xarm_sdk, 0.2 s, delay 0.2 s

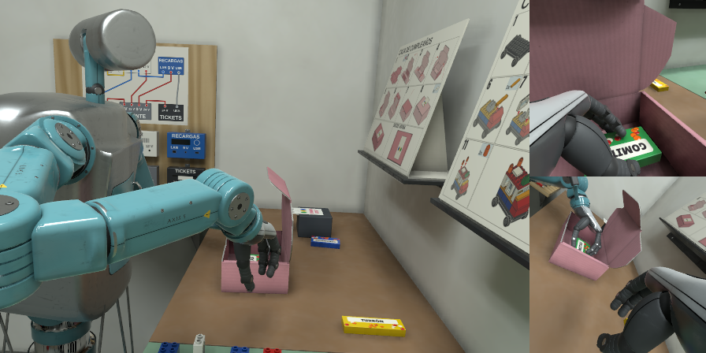R 435 -239 137, 10 14 -98, 56 81 18, 36, tips 15 21 124, 21 72 125, 4 72 125. L 451 47 47, 2 -65 -76, -99 7 -8, 42, tips 15 -18 124, 20 -66 124, 4 -83 126. Base. Camera 371 -929 450, 10 98 -19, 100 -9 4
right.set_servo_cartesian([434.6, -238.5, 137.3, 169.9, 0.1, 145.5])
right.set_gripper_position(320)
right.move_thumb(14.7, 21.2, 123.7)
right.move_index(20.9, 72.3, 125.1)
right.move_middle(4.2, 72.5, 125.1)
left.set_servo_cartesian([450.6, 46.7, 46.9, -174.2, -39.9, -97.5])
left.set_gripper_position(369)
left.move_thumb(14.8, -17.7, 124.3)
left.move_index(20.5, -65.7, 124.1)
left.move_middle(3.5, -83.0, 125.6)
base.move(0.0, 0.0, 0.0)

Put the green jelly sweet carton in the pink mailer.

right.set_servo_cartesian([434.8, -238.5, 137.1, 169.9, 0.1, 145.5])
right.set_gripper_position(322)
right.move_thumb(14.9, 21.0, 123.8)
right.move_index(20.9, 72.4, 125.1)
right.move_middle(4.3, 72.5, 125.0)
left.set_servo_cartesian([450.1, 46.7, 31.1, -173.8, -40.0, -97.7])
left.set_gripper_position(364)
left.move_thumb(14.8, -16.6, 124.3)
left.move_index(20.5, -66.7, 124.1)
left.move_middle(3.6, -84.1, 125.7)
base.move(0.1, 0.0, 0.0)
